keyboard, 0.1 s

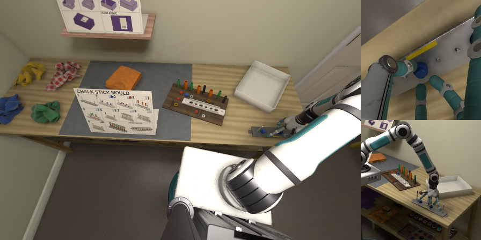R 635 848 336, 0 100 0, -3 0 100, 30, tips 0 -23 147, 104 -34 137, 13 18 146, -13 19 146, -98 -32 141. Base. Head 12 64. Camera 895, 0 90 44, 100 0 0

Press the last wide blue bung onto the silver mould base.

> a6 r19 w3 x1 thumb 0 1 1 index 1 0 -1 ring 1 -1 0 little -5 -2 -4
